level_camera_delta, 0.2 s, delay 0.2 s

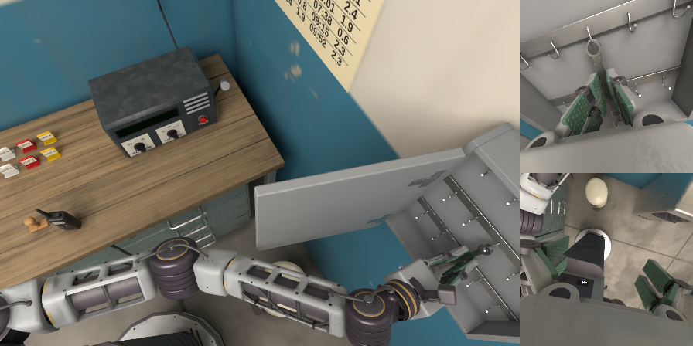R -19 490 -148, 0 100 0, 45 0 -89, 112. L 380 610 102, 87 21 44, 45 0 -89, 13. Camera 1089, 0 90 43, 100 0 0

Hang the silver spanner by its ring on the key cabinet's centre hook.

R500500500500500500500 L500502500500500501540
